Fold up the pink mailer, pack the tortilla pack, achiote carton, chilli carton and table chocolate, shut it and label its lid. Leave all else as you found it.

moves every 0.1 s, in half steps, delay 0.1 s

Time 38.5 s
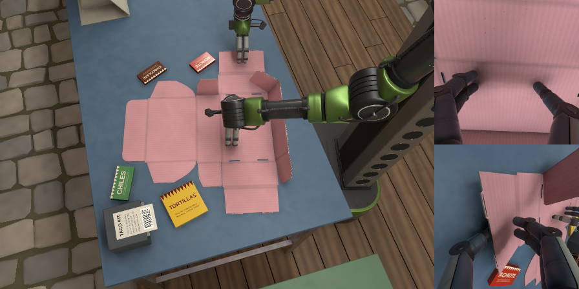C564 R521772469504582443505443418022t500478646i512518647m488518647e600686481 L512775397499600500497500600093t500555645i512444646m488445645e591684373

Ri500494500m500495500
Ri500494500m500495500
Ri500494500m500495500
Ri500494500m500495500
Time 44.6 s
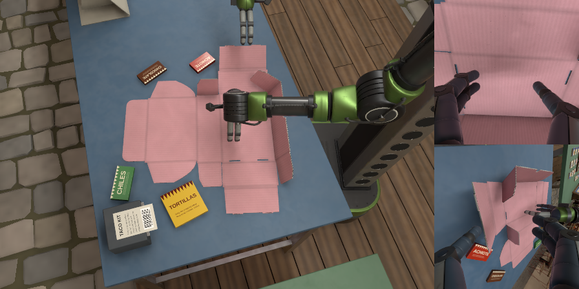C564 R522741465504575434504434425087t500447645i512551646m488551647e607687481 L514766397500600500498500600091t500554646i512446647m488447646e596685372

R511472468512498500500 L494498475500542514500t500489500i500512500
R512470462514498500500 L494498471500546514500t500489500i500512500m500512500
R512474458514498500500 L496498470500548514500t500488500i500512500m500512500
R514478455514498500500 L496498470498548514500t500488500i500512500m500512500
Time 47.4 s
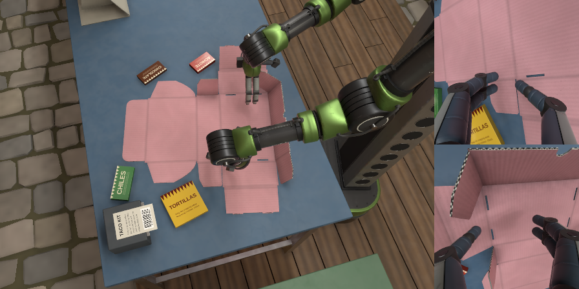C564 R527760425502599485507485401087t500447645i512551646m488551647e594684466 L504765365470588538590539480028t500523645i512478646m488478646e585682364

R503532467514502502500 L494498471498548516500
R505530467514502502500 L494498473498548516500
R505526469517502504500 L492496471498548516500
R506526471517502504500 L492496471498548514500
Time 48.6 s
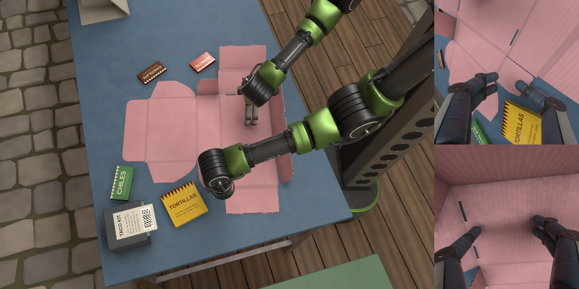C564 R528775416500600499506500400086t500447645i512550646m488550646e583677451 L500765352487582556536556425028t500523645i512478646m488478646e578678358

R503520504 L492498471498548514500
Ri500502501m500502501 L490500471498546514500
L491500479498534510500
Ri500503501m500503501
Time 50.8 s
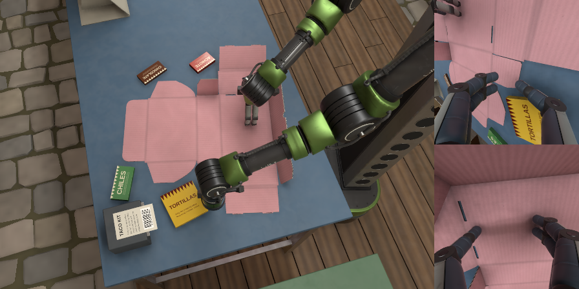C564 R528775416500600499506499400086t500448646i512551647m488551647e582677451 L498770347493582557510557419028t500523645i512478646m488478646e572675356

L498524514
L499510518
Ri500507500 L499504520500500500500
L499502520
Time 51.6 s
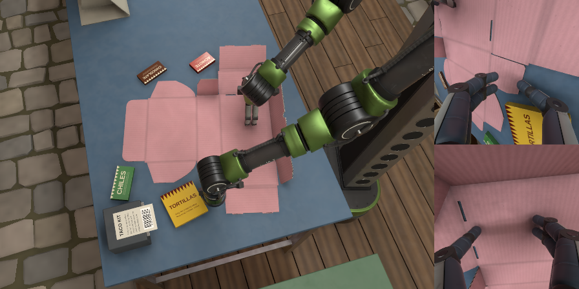C564 R528775416500600499506499400086t500448645i512551647m488551647e582677451 L497772350492582556512557418031t500526646i512478646m488478646e572675357

Lt500495499
Rm500507500 Lt500494500
hold
Ri500508500 Lt500493500
L501502508
Rt500500501m500507499 L499498508t500492499
L499492508
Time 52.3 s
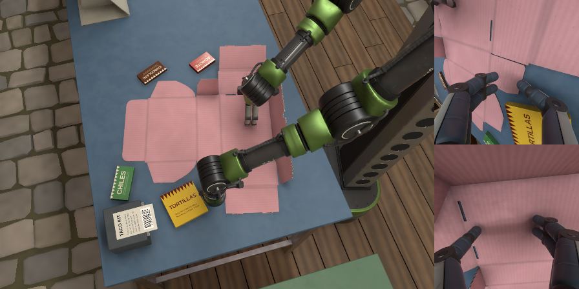C564 R528775416500600499506499400087t500448645i512551647m488552647e582677451 L497772350492583556512556418031t500526646i512478646m488478646e572676357

L500486510t500491498
Rt500501501m500498500 L501482510
Rm500495501 L502480512t500490498
Rt500502501i500510500 L502478514
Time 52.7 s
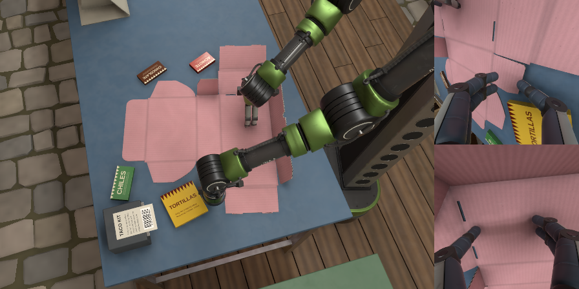C564 R528775416500600500506500400089t500446646i512550646m488555646e582676451 L497769350492583556512556418031t500526646i512478646m488478646e574677358

L500474516t500489497
Rm500496501 L501472518
Ri500511501 L502468524t500489497
Rt500503500i500511500m500495500 L500466528
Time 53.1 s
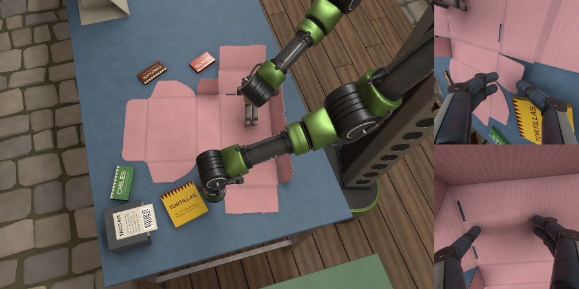C564 R528775416500600500506500400089t500446646i512550646m488554646e582676451 L497765352492583556512556418029t500524645i512478646m488478646e577678359

Ri500512500 L501464536t500490498
Ri500503500m500497500 L501464544
Rt500506501i500498501m500496501 L500466553t500494499
Rt500505501m500497501 L498470555t500498500
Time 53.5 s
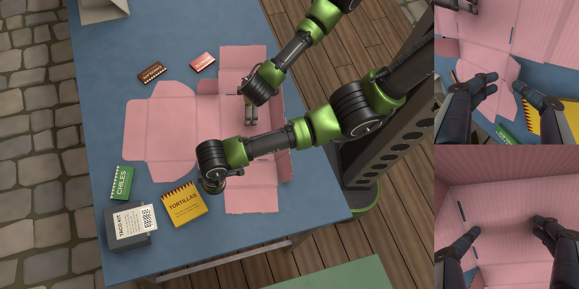C564 R528775416500600499506499400087t500447645i512550646m488552646e582676451 L497758357492583556512556418020t500515643i512478646m488478646e580680361

Rt500504501i500499501m500498501 L498480543t500502501
Ri500500501 Lt500505502
Rt500503500m500499500 Lt500507503
Lt500508503
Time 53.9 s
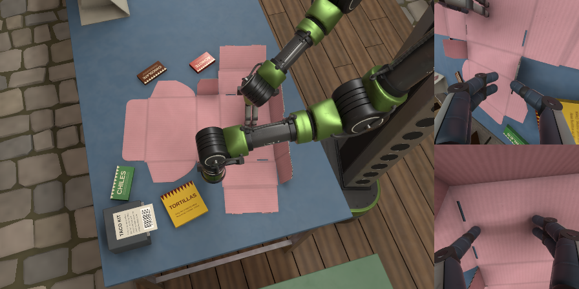C564 R528775416500600499506499400087t500446645i512550646m488551646e582676451 L497755361492582556512557419021t500515643i512478646m488478646e581680363

Rt500502500 Lt500509503
Ri500501501 Lt500509502
Lt500509502
Lt500509502
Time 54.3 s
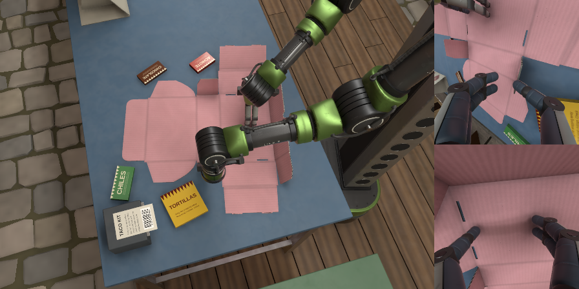C564 R528775416500600499506499400087t500446645i512550646m488551646e582676451 L497754361492582556512557419026t500521645i512478646m488478646e581680363

Rm500500501
Lt500507502
hold
Lt500506502
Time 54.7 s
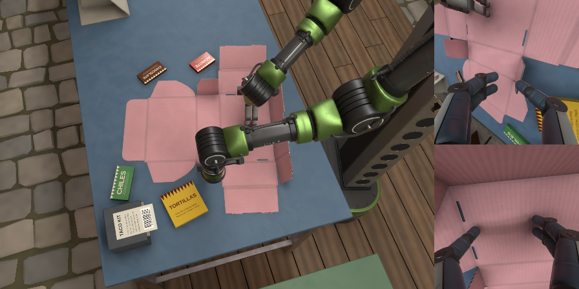C564 R528775416500600499506499400087t500446645i512550646m488551646e582676451 L497754361492582556512557418029t500524645i512478646m488478646e581680363

Lt500505502
hold
Lt500503502
hold
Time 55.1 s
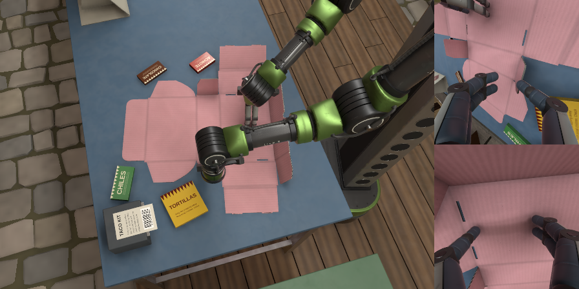C564 R528775416500600499506499400087t500446645i512550646m488551646e582676451 L497754361492583556512556418031t500525646i512478646m488478646e581680363

L503510493
L505510465t500502501
L505520441t500502501
L505536426
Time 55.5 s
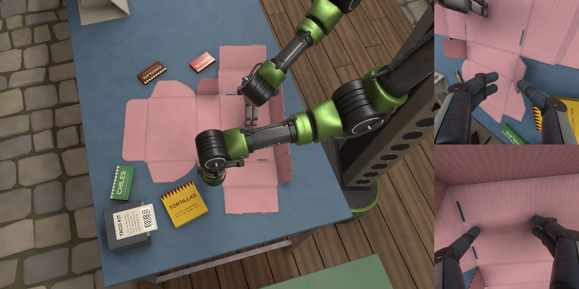C564 R528775416500600499506499400087t500446645i512550646m488551646e582677451 L497756357492582556512557419032t500527647i512478646m488478646e580680361

L504556435t500498499
L503576455t500497498
L501580482
L501566504
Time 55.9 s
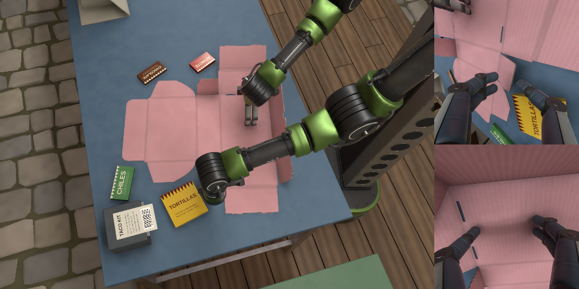C564 R528775416500600499506499400087t500446645i512550646m488551646e582677451 L497766348492582557512558419029t500524645i512478646m488478646e575677357

L500544526t500499500
L499522547
L498498557496500501500
L497472559490500500500
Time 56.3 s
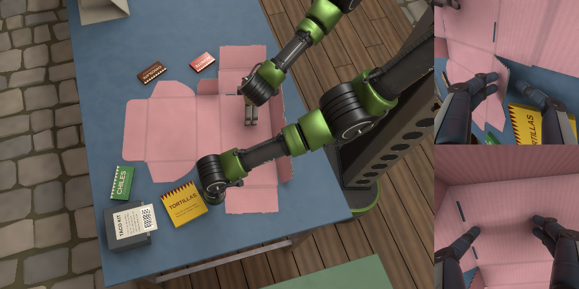C564 R528775416500600499506499400087t500446645i512550646m488551646e582677451 L497771354492582557512557419029t500523645i512478646m488478646e573676358

L496452565488500498500
L495440578486500498500
L494448596490500498500
L494470610
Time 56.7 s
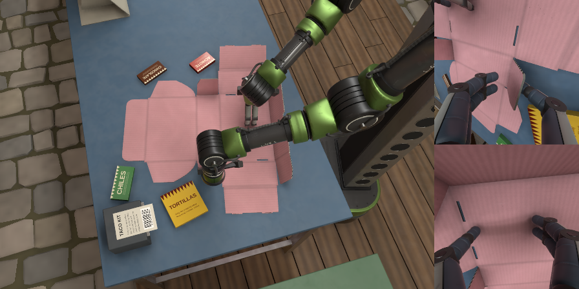C564 R528775416500600499506499400087t500446645i512550646m488551646e582677451 L497763365492586550512551415029t500524645i512478646m488478646e579680365

L495504612
L495542604500500500500
L496554581
L498546551t500498500
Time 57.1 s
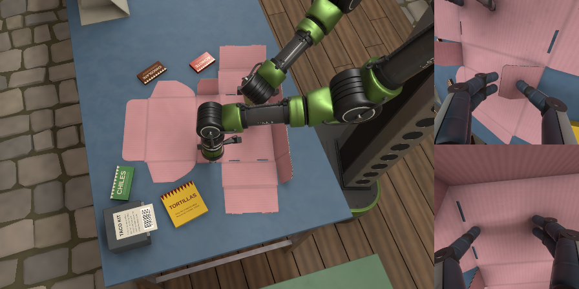C564 R528775416500600499506499400087t500446645i512550646m488551646e582677451 L496767382493587549513550414029t500524646i512478646m488478646e578679370

L498510512496500501500
L500470476490500498500
L504452445481500497500
L505460426477500497500
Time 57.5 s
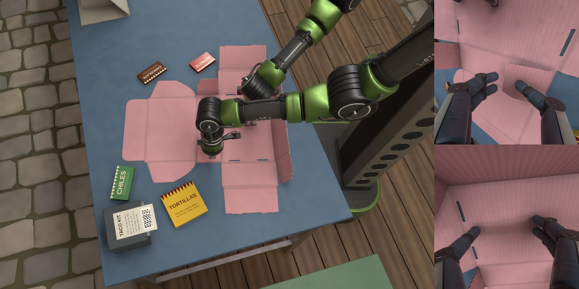C564 R527775416500600499506499400087t500446645i512550646m488551646e582677451 L496765380493589545513546412027t500522645i512478646m488478646e578679371

L501482427475504498500
L495504440475510498500t500501500
L492512461479512497500
L493510479
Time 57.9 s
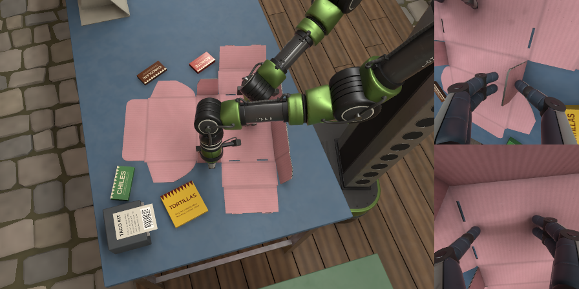C564 R527775416500600499506499400087t500446645i512550646m488551646e582677451 L496764370496594534510534406028t500523646i512478646m488478646e578679370

hold
hold
hold
hold
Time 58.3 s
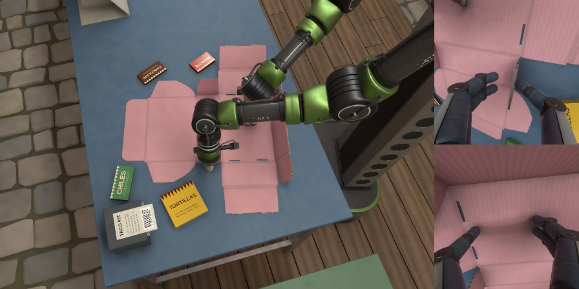C564 R527775416500600499506499400087t500446645i512550646m488551646e582677451 L495764369497595531508531405028t500523646i512478646m488478646e577679370

hold
hold
L500502500
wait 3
R503522504 Lt500496500i500504500m500503500
R503526504 Lt500495500m500504500
Lt500495500i500505500m500504500
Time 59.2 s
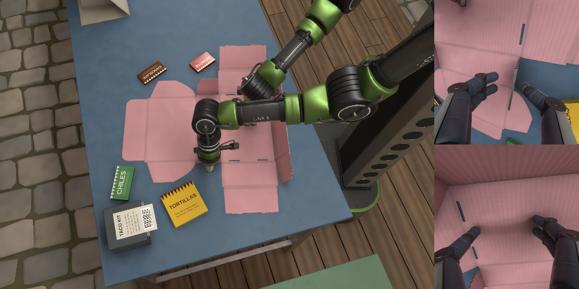C564 R527775416500600499506499400087t500446645i512550646m488551646e582676451 L495765369497595531508531405025t500522646i512480646m488479646e577679370

Lt500495500i500505500m500504500
Lt500495500i500505500m500504500
Lt500494500i500505500m500504500
Lt500494500i500505500m500504500
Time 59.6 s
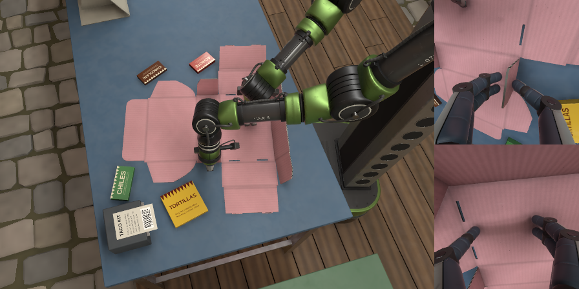C564 R527775416500600499506499400087t500446644i512549646m488551646e581676451 L495765369497595531508531405014t500516646i512485646m488484646e577679370

Lt500494499i500505500m500504500
Lt500494499i500505500m500504500
Lt500494500i500505500m500504500
L500500500t500500501i500505500m500504500
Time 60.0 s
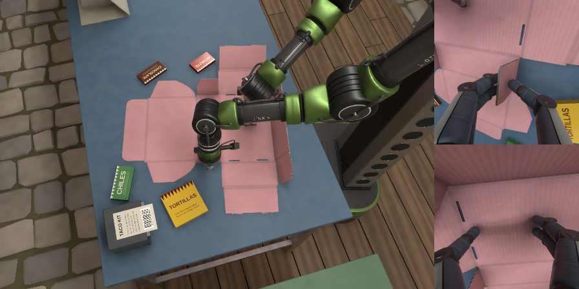C564 R527775416500600499506499400087t500446644i512549646m488551646e581676451 L495765369497595531508531405003t500510645i512490647m488488646e577679370

L510494502499500504500t500501500i500500499m500504500
L525488504500502510500t500494497i500504498m500502499
L545484505498502516500t500484492i500509495m500507496
L561484505499502522500t500477488i500516493m500513494
